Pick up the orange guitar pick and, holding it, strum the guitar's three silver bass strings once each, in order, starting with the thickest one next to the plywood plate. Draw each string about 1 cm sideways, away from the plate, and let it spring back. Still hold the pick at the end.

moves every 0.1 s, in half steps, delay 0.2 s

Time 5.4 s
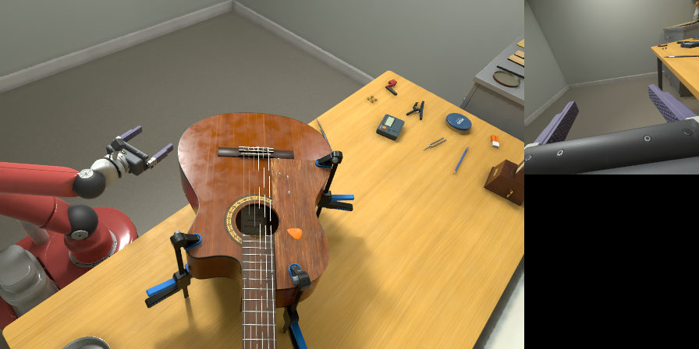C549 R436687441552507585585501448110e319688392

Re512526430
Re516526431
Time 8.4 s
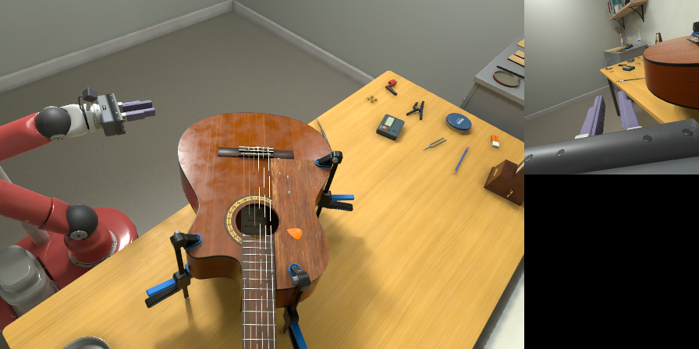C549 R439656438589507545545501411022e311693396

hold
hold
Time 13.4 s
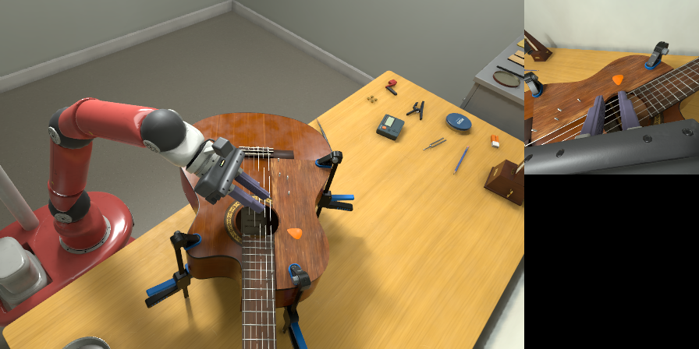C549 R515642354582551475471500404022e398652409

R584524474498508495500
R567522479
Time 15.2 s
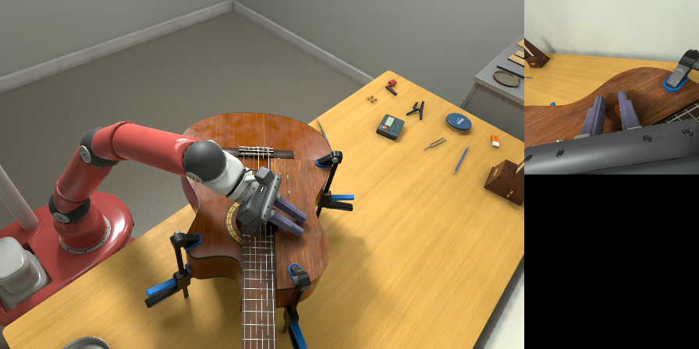C549 R532650349585548478475500403022e416660403

R489498503499498502500
R493492501
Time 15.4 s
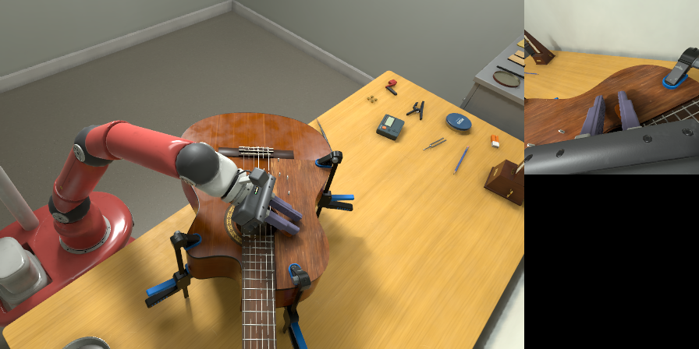C549 R530650350586548481478500402022e413659403

R487492495
R473494491
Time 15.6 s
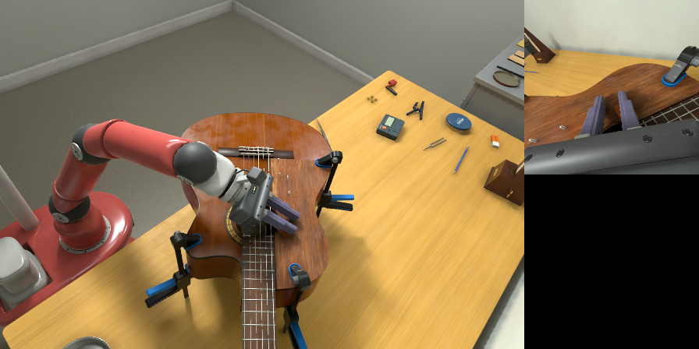C549 R529650350586548481478500402022e412658403

R467496490
R469498490
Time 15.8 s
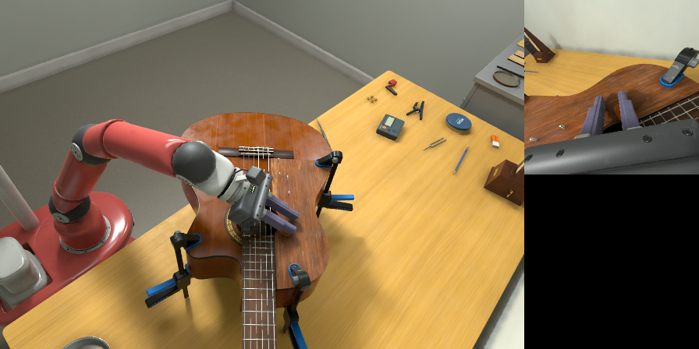C549 R528650349585548481478500402022e411658403

R480504494
R490506497
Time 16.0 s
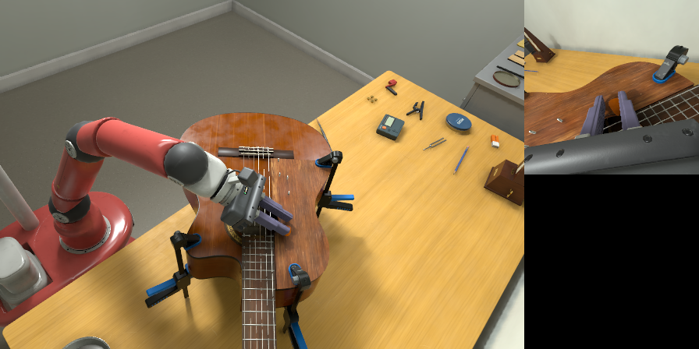C549 R525649348586548481478500402022e408657403

R498506499
hold
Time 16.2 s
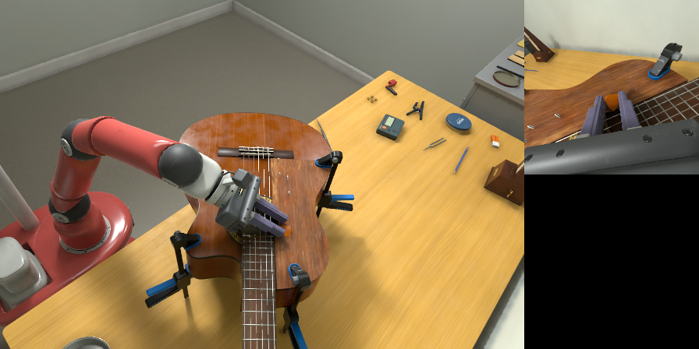C549 R523650347586548481478500402022e406655403

R500504500
hold
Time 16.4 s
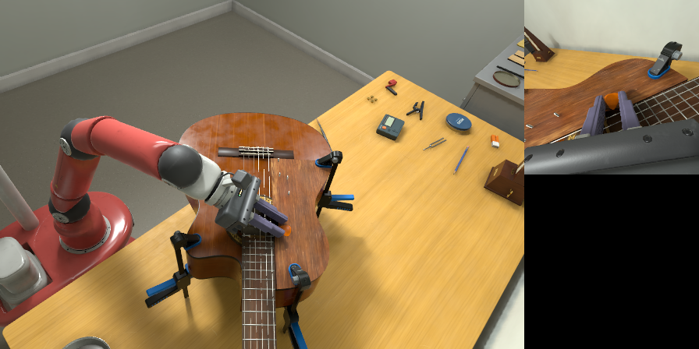C549 R523650347586548481478500402022e406655404

hold
R504502497
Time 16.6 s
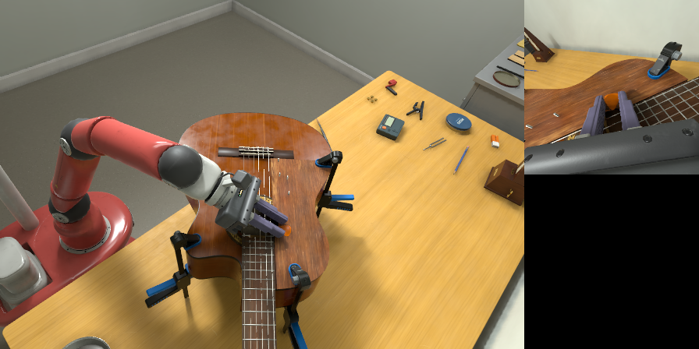C549 R523650347586548481478500402022e406655404

R509502496
R515502506500492500500
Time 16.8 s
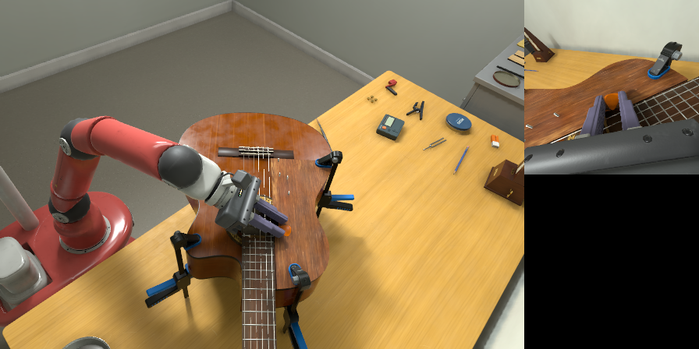C549 R523650347586548481478500402022e406655404

R517502516500486500500
R516502522500482500500
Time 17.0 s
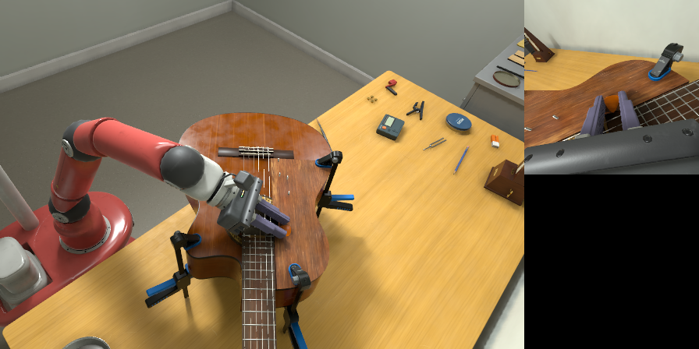C549 R524650347586548481479500402022e407656403

R514502525502482501500
R513502527502486501500
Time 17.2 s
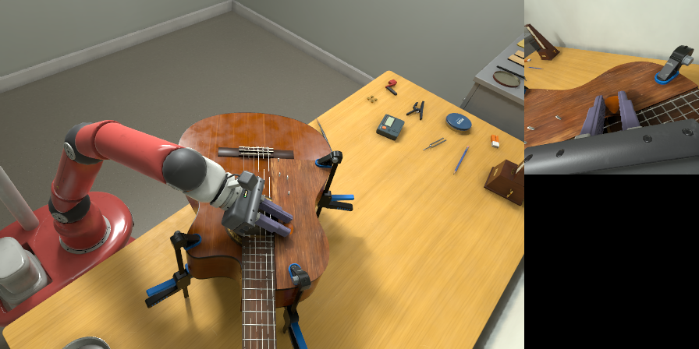C549 R526650349587547486485500401022e408657402

R513502527
R515502528499498502500
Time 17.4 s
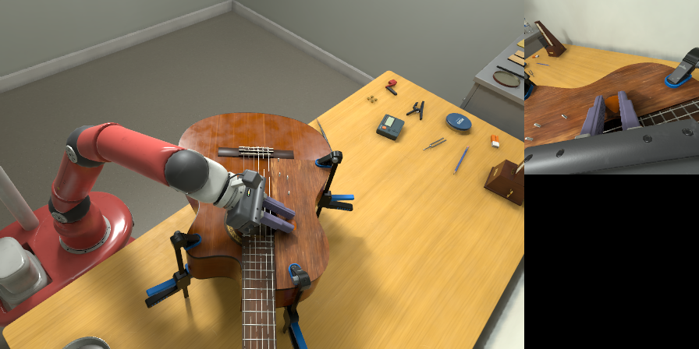C549 R528650351588548492491500400022e410658400

R515502528
R514502525
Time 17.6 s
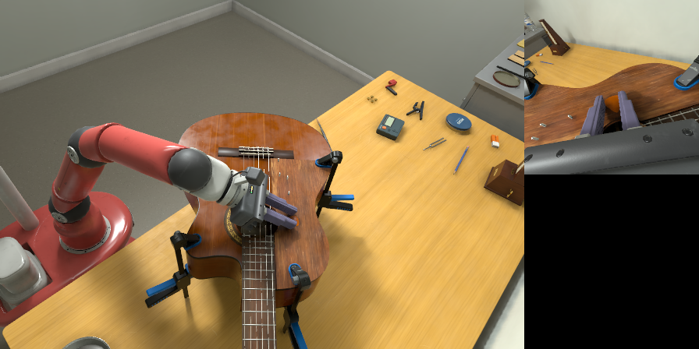C549 R529650354588548493492500400022e410658400

R512502524
R512502524
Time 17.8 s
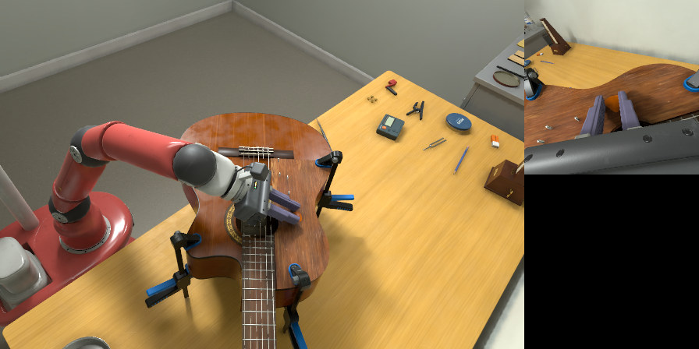C549 R531650356588548493492500400022e411658401

R514502525501500503500
R514502525
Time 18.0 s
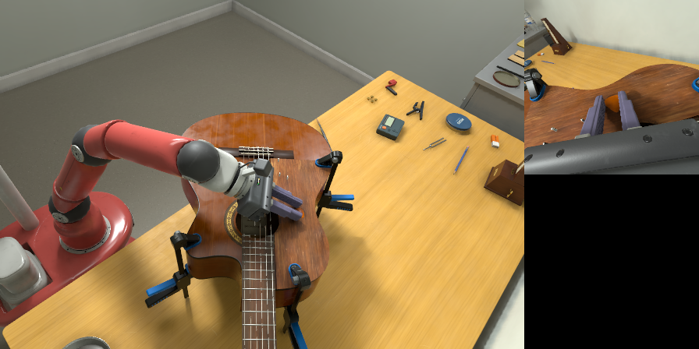C549 R532650359588548493492500400022e412658402

R514502525499502502500
R514502525500508500500
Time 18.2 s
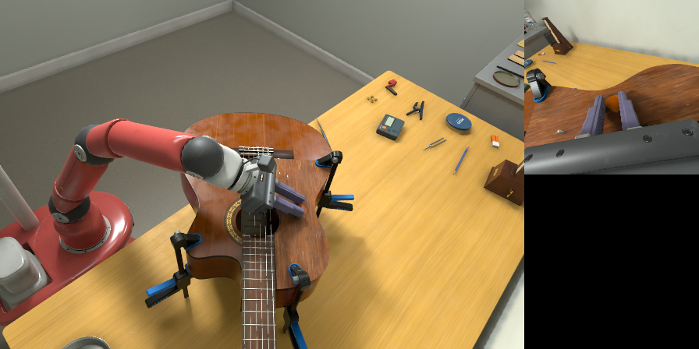C549 R533650361587549493492500400022e413659403

R515502524500514500500
R515502515500520500500
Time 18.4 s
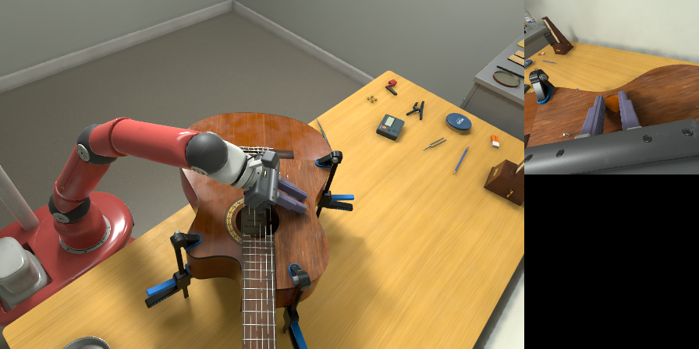C549 R535650364587549492491500400022e414659404

R514502503500522500500
R515502497502516501500
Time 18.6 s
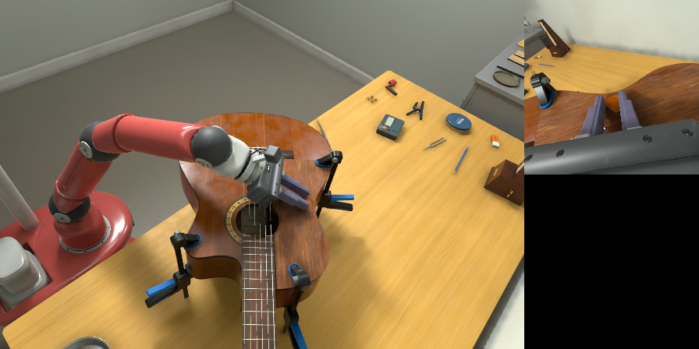C549 R537650366587548487485500401022e414659406

R513502496
R509502496
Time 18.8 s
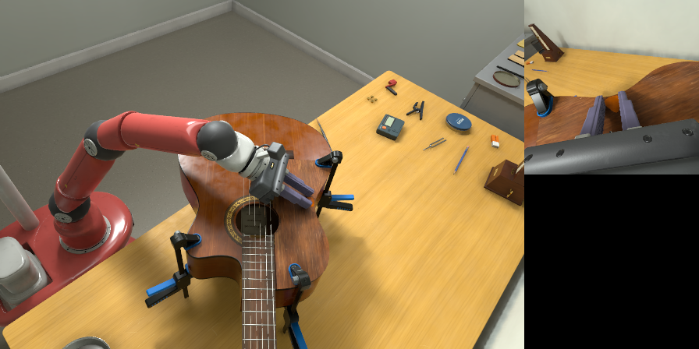C549 R538650366586548481478500402022e416660409

hold
hold
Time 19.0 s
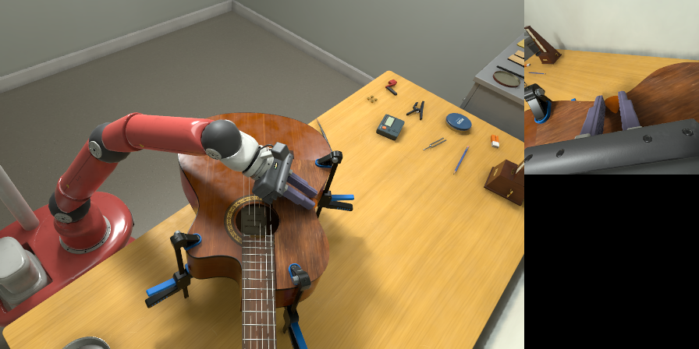C549 R540650365585548480476500403022e418662409

R499502502
hold
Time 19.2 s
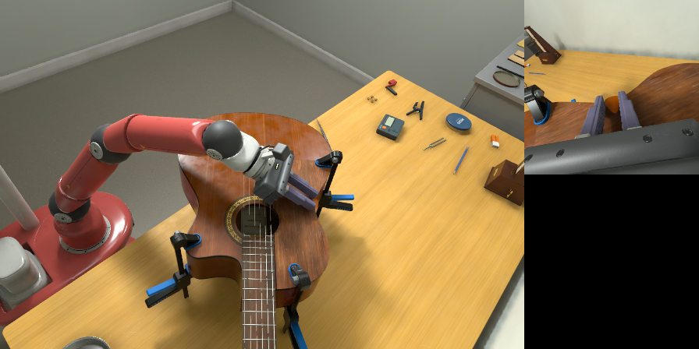C549 R540650365585548480476500403022e419662408

R500502500499500502500
hold
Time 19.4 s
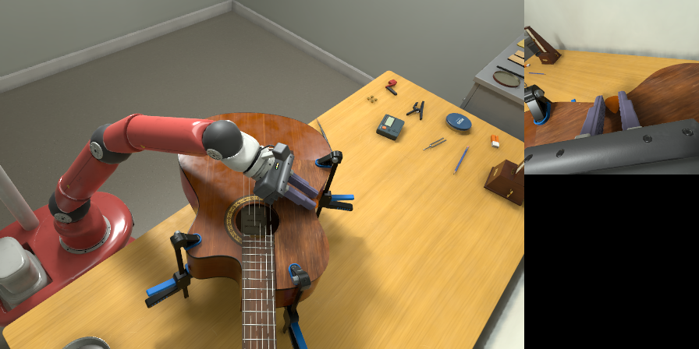C549 R540650365585548480477500403022e419662408

hold
R500502500
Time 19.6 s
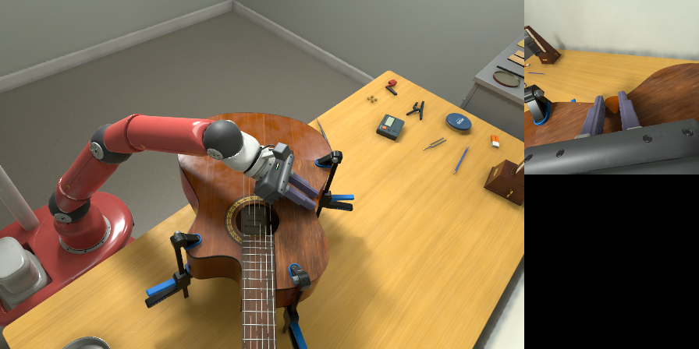C549 R540650365585548479477500403022e419662408

R504502500
R504502500
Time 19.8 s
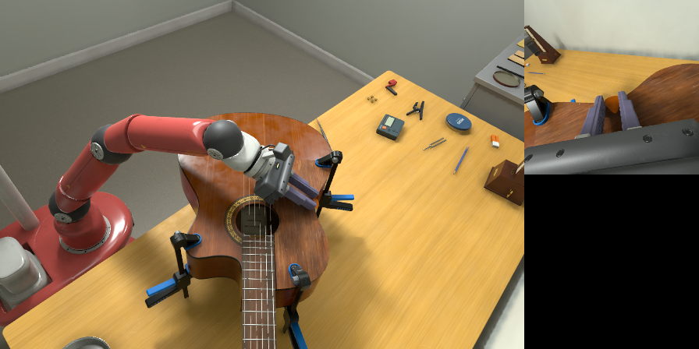C549 R540650365585549479476500403022e420662408

R503502499
hold
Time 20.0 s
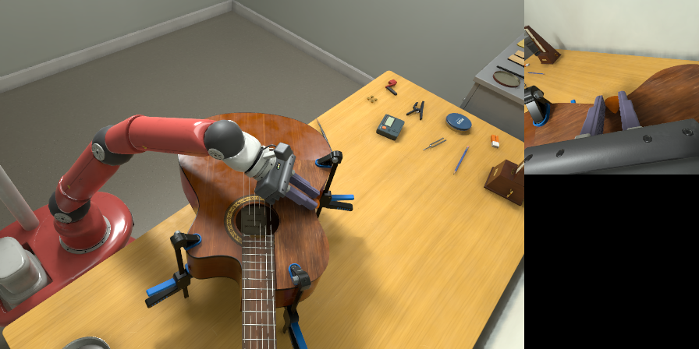C549 R541650365585549479476500403022e420663408

hold
hold
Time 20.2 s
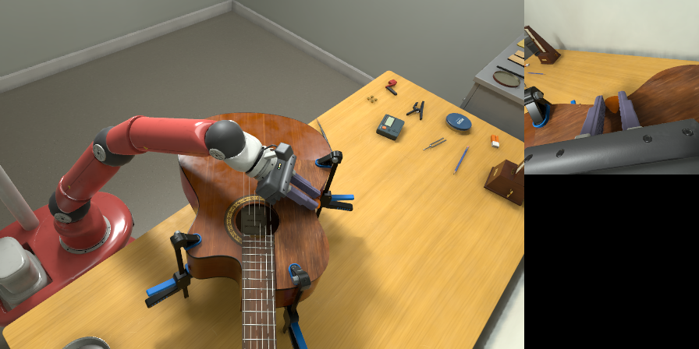C549 R541650365585549479477500403022e421663407

R500502500
hold
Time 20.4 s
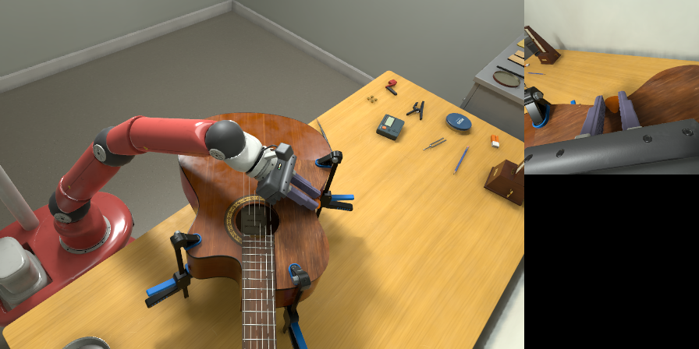C549 R541650365585549479477500403022e421663407

hold
hold
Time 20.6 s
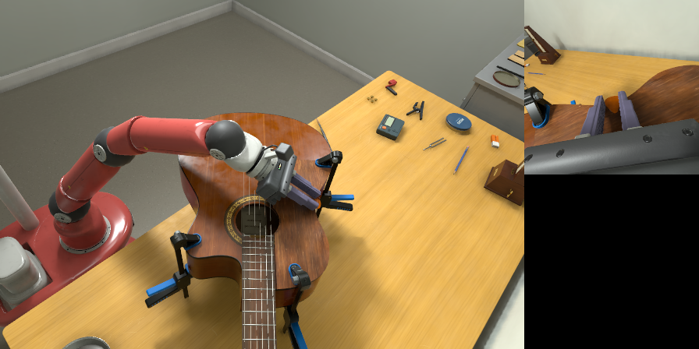C549 R541650365585548479477500403022e421664407

hold
R496502500500494500507
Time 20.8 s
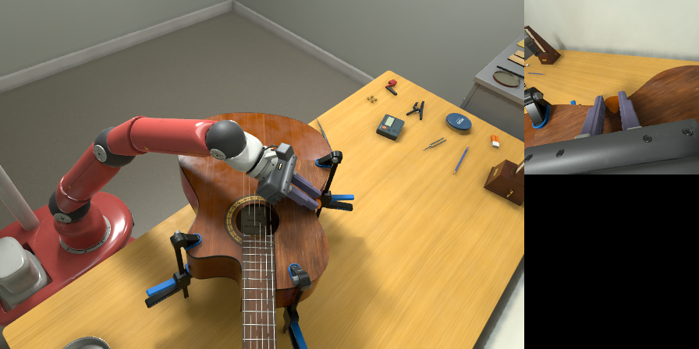C549 R541650365585549479477500403022e421664407

R496500500500490500500
R496498498502492501500
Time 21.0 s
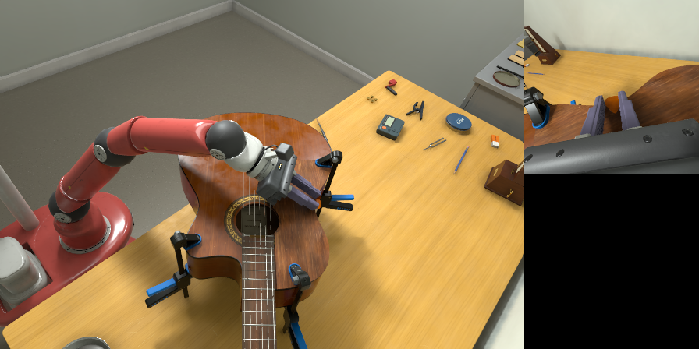C549 R541650365585548480477500403022e421664407

R502496501
R508496497
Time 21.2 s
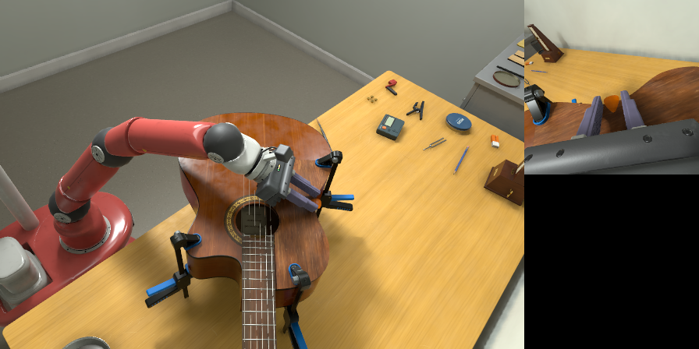C549 R541650365586548483481500402029e420663406

R514498494
R511502492
